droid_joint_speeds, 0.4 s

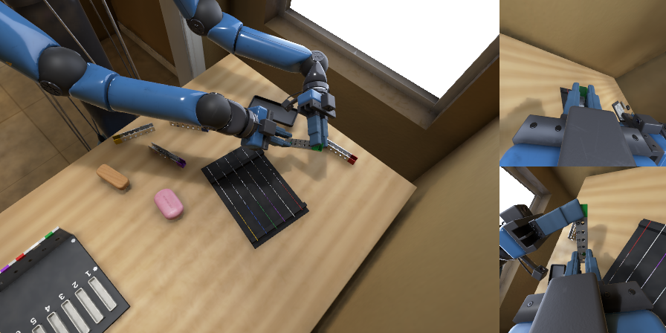R joints -41 35 55 23 -43 -3, 589 296 117, 39 68 -63, 64 -69 -35, 14. L joints 33 22 64 81 -71 -52, 657 344 146, 78 -61 -18, -39 -68 61, 16. Torso joints 708. Base. Camera 844 -44 754, -34 31 -89, 61 79 4

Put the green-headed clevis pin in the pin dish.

[0.00, 0.02, -0.07, 0.03, 0.07, -0.04, 0.86, 0.00, 0.01, -0.01, 0.00, 0.00, -0.01, 1.00, 0.000, 0.000, 0.000, 0.000]
